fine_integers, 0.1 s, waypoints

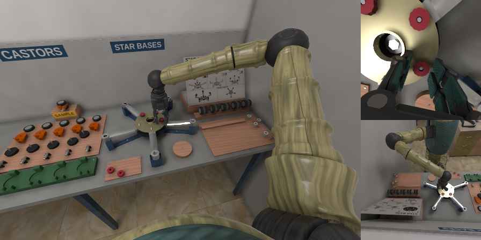R 729 -186 94, 0 0 -100, -18 -98 0, 40. Base. Head -24 42. Camera 127 -35 625, 68 -30 -66, -40 -91 0
72889,-18624,9364,-31270,2853,25,4024,0,0,0,-4169,7251

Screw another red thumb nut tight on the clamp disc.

72924,-18601,9415,-31247,3125,46,1725,-4,2,-3,-4147,7251
